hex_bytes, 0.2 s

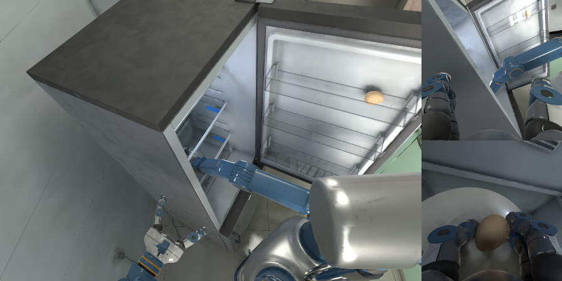R -317 1088 642, -61 57 55, 54 -21 81, 36, tips 0 -29 115, 15 30 117, -16 29 117. L -183 636 181, 51 12 86, 78 36 -51, 115, tips 0 72 116, 15 -71 117, -15 -71 117. Camera 1168, -13 82 56, 99 15 0

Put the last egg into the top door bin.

8127FD6E0800800800D01800800800800800800800800800800800800800800800000800800800800800800800800800
